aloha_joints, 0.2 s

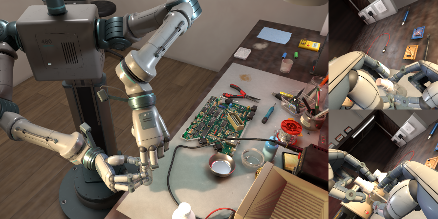R joints 55 1 112 71 -21 11 -23, 607 286 111, 2 100 3, 100 -2 1, 25, tips 15 27 122, 23 67 123, 5 67 123, -8 29 64, -17 31 57. L joints 145 53 38 100 70 68 -143, 605 294 150, 0 0 -100, -97 -25 0, 33, tips 15 -23 121, 24 -72 123, 6 -72 122, -8 -31 78, -18 -32 70. Torso joints 734. Camera 1054 307 694, -76 6 -65, 7 100 0
[2.524, 0.933, 0.668, 1.746, 1.213, 1.192, -2.499, 0.36, 0.015, -0.023, 0.121, 0.024, -0.072, 0.123, 0.006, -0.072, 0.122, -0.008, -0.031, 0.078, -0.018, -0.032, 0.070, 0.968, 0.023, 1.946, 1.230, -0.373, 0.187, -0.404, 0.26, 0.015, 0.027, 0.122, 0.023, 0.067, 0.123, 0.005, 0.067, 0.123, -0.008, 0.029, 0.064, -0.017, 0.031, 0.057, 0.734]

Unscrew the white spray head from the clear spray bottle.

[2.523, 0.935, 0.667, 1.744, 1.214, 1.194, -2.496, 0.36, 0.015, -0.023, 0.121, 0.024, -0.073, 0.123, 0.006, -0.072, 0.122, -0.008, -0.031, 0.077, -0.018, -0.033, 0.070, 0.968, 0.022, 1.947, 1.229, -0.373, 0.187, -0.405, 0.10, 0.016, 0.053, 0.112, 0.022, 0.054, 0.120, 0.005, 0.055, 0.118, -0.008, 0.029, 0.063, -0.016, 0.031, 0.058, 0.734]
